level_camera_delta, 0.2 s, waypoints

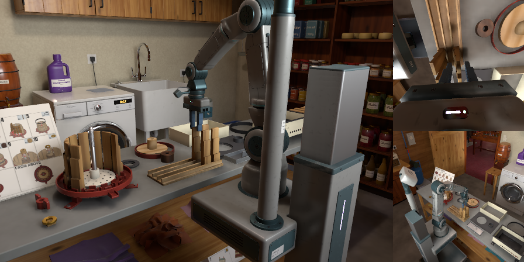R 1 346 1234, 0 100 0, -65 0 76, 30. Base. Camera 1265, 0 28 96, 100 -1 0

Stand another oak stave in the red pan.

R500516500
